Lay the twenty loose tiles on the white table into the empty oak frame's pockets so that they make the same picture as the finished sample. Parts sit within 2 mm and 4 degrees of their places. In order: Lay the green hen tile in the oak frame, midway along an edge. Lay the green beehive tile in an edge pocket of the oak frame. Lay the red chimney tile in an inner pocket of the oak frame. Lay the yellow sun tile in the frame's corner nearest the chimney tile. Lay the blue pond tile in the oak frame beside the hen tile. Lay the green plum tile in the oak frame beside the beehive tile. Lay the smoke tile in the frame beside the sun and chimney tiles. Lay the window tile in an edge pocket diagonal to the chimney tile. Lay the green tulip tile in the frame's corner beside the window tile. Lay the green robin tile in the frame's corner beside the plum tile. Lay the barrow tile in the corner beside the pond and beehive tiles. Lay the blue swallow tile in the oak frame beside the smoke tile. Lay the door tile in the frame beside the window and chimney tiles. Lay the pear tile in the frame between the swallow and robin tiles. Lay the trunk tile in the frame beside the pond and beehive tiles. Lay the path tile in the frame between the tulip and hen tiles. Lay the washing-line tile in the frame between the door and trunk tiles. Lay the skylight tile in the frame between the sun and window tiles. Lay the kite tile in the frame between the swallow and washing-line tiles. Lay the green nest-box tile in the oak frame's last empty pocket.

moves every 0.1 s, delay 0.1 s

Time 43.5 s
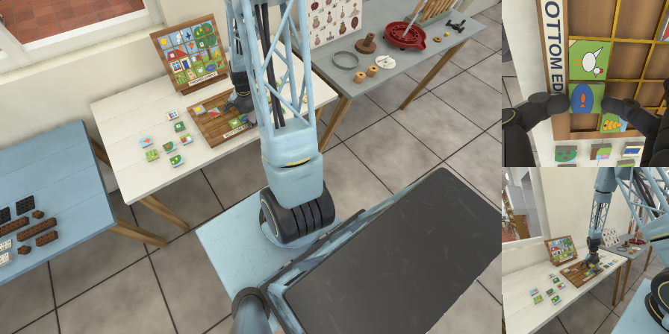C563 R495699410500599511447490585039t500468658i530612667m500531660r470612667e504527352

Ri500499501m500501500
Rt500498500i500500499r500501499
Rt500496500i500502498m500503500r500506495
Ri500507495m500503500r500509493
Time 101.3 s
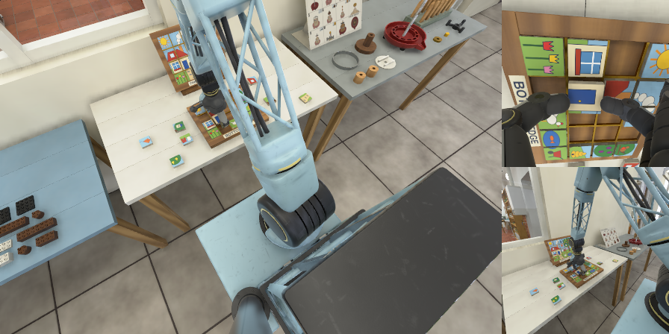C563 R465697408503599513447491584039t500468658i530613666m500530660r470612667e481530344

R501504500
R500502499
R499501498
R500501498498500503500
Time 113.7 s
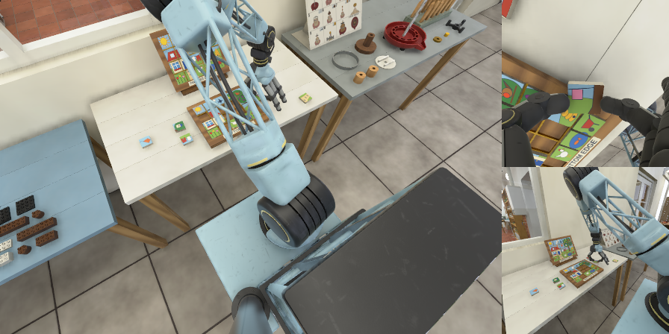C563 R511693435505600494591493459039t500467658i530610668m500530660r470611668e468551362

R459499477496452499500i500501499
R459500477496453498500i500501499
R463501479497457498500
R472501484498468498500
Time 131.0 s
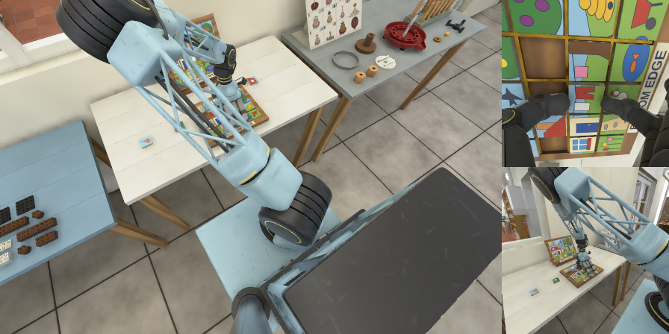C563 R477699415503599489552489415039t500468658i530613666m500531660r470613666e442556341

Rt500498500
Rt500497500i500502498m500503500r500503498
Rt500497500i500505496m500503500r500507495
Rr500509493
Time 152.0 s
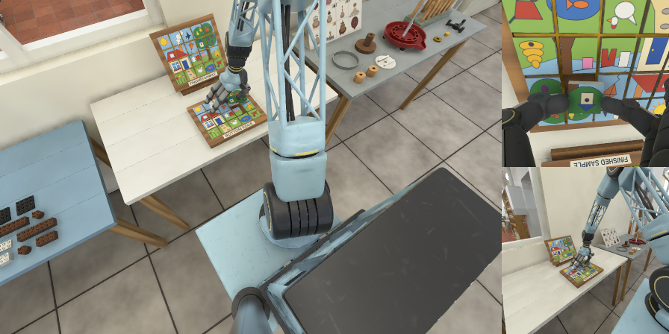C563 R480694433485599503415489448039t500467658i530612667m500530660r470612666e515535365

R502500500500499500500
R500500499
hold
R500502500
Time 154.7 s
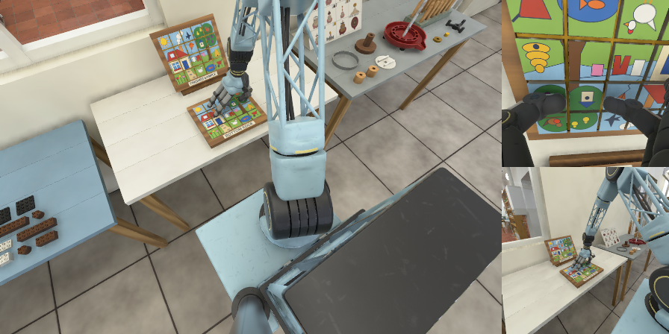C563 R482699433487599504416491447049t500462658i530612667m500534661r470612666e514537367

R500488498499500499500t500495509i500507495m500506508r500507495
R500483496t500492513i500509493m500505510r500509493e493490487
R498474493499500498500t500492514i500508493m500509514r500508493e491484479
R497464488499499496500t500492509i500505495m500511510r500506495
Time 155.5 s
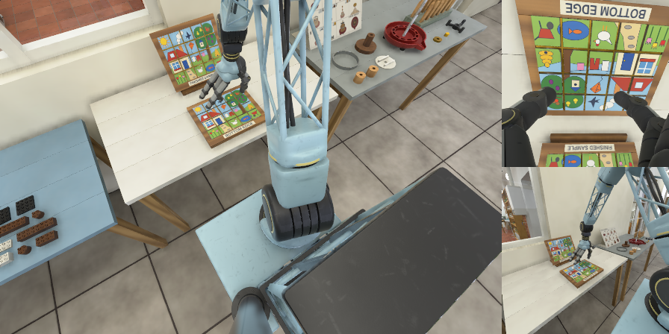C563 R480671422494600502415496447087t500444676i530625657m500554678r470624657e510521344

R497458474498500496500t500499500
R498465477498500496500t500499500
R498475483
R498483488499500498500
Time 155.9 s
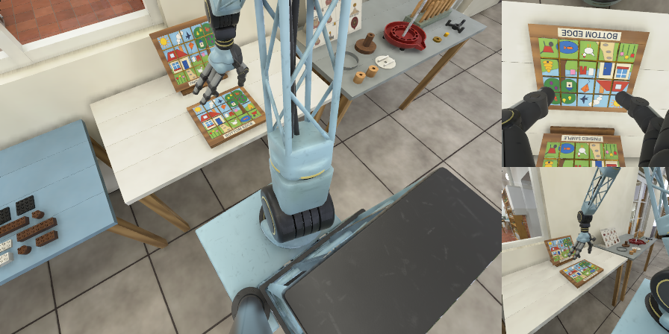C563 R479656413499600501415500447089t500443676i530624657m500555678r470624657e511514329

R499491494
hold
hold
hold
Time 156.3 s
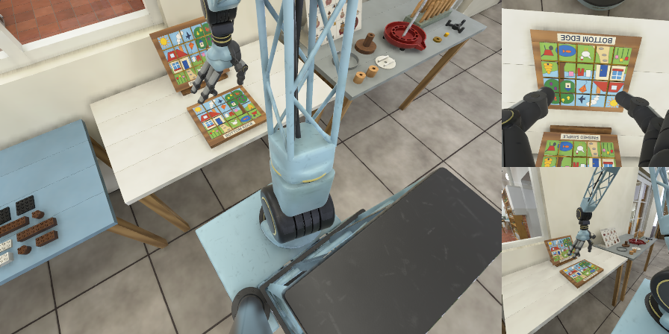C563 R479654411500600500415500447089t500443676i530624657m500555678r470624657e511513327

hold
hold
hold
hold
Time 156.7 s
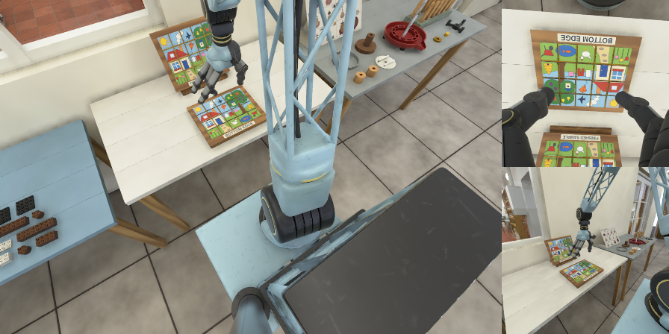C563 R479654411500600500415500447089t500443676i530624657m500555678r470624657e511513327

hold
hold
hold
hold
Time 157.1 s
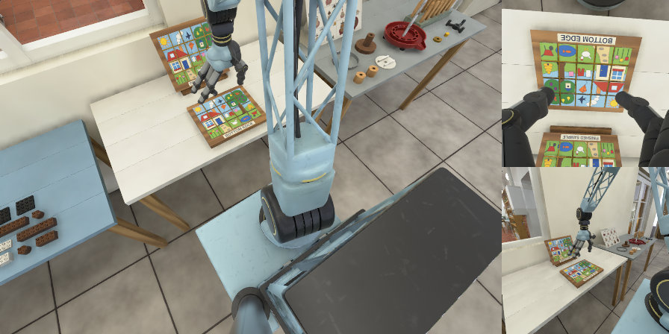C563 R479654411500600500415500447089t500443676i530624657m500555678r470624657e511513327

done
